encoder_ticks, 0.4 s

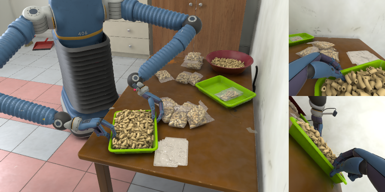R joints 87 50 -87 102 46 4 13, 833 -95 433, 45 50 -74, 33 68 66, 8, tips 14 37 144, 23 59 142, 6 61 142, -10 36 58. L joints 109 41 -113 116 -162 84 -6, 808 150 433, 62 -34 -71, -44 -90 5, 4, tips 17 -32 145, 24 -56 144, 6 -45 143, -10 -43 137. Torso joints 44. Camera 1728 -307 1225, -77 34 -53, 43 90 -5
3043,2622,1054,3204,2571,2097,2199,8,14,37,144,23,59,142,6,61,142,-10,36,58,3285,2516,759,3368,207,3001,1984,4,17,-32,145,24,-56,144,6,-45,143,-10,-43,137,44

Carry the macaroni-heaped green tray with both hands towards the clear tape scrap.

3044,2622,1053,3204,2571,2094,2200,0,16,61,139,22,47,138,6,49,137,-10,36,57,3283,2519,758,3367,201,2991,1985,0,17,-52,142,21,-38,136,5,-35,138,-10,-39,136,44
